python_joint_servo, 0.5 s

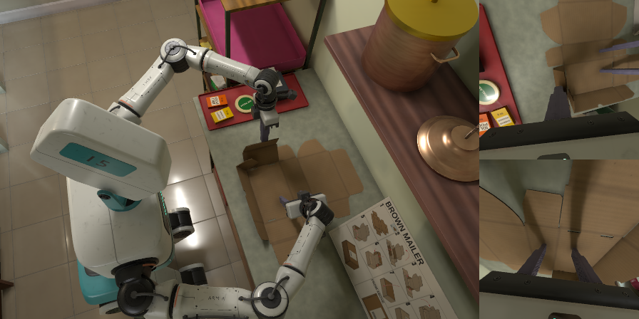R joints 92 24 -105 68 -55 57 -57, 569 -20 19, 1 54 -84, -100 1 0, 66. L joints 107 39 -100 82 -69 85 -138, 525 184 124, 0 -18 -98, -1 -98 18, 0. Torso joints 203. Base. Camera 229 -395 1215, 15 43 -89, 96 -29 2
right.servo_j([1.606, 0.412, -1.831, 1.187, -0.962, 0.989, -0.995])
right.gripper.move(0.066)
left.servo_j([1.862, 0.674, -1.748, 1.436, -1.213, 1.491, -2.410])
left.gripper.move(0.000)
torso.move(0.203)
base.move(0.000, 0.000, 0.000)

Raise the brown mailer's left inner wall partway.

right.servo_j([1.583, 0.398, -1.847, 1.181, -0.977, 0.975, -1.002])
right.gripper.move(0.065)
left.servo_j([1.859, 0.324, -1.801, 1.086, -1.243, 1.566, -2.417])
torso.move(0.202)
